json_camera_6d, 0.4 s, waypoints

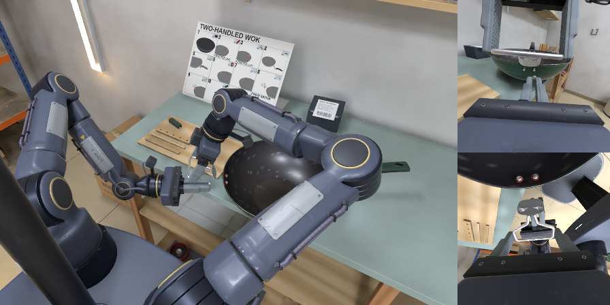R -92 36 873, -44 67 60, -1 67 -75, 84. L -65 95 910, 100 0 2, 1 67 -74, 7. Base. Camera 746, 0 -74 -67
{"right": {"position": [-0.092, 0.036, 0.873], "rotation": [0.898, 0.332, 0.287, -0.008, 0.667, -0.745], "gripper": 0.084}, "left": {"position": [-0.065, 0.095, 0.910], "rotation": [0.013, -0.741, -0.671, 0.010, 0.671, -0.741], "gripper": 0.007}, "base": [0.000, 0.000, 0.000]}

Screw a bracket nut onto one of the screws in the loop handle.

{"right": {"position": [-0.081, 0.050, 0.886], "rotation": [0.899, 0.332, 0.287, -0.008, 0.666, -0.746], "gripper": 0.078}, "left": {"position": [-0.065, 0.095, 0.910], "rotation": [0.013, -0.741, -0.671, 0.010, 0.671, -0.741], "gripper": 0.005}, "base": [0.000, 0.000, 0.000]}
